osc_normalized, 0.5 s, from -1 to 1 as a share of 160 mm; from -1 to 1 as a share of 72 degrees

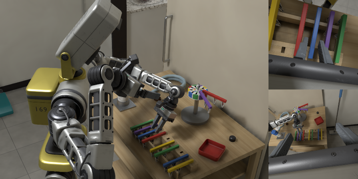R 320 -152 546, 58 60 -55, 70 -72 -5, 110. L 362 225 64, -44 -30 -85, -57 82 0, 27. Base. Camera 368 -1201 1236, -6 83 -55, 100 8 1

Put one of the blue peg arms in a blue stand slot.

[0.000, 0.000, 0.000, 0.000, 0.000, 0.000, -1.00, 0.003, 0.000, -0.065, -0.001, 0.002, 0.004, 1.00, 0.000, 0.000, 0.000]
